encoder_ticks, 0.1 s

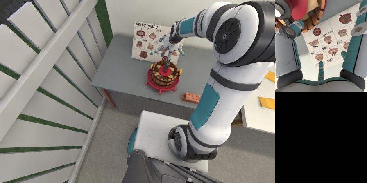R joints -14 21 109 -1 26 2, 645 142 240, 39 9 -92, 89 19 40, 143, tips 0 -80 147, 113 -37 129, 47 64 147, -47 64 147, -112 -36 130. Torso joints 679. Base. Camera 2 203 843, 41 10 -91, 24 -97 0
1892,2289,3286,2036,2345,2074,143,0,-80,147,113,-37,129,47,64,147,-47,64,147,-112,-36,130,679,0,0,2048

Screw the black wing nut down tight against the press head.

1931,2262,3327,2070,2328,2005,149,0,-83,147,113,-37,129,48,66,147,-48,66,147,-114,-37,128,679,0,0,2048
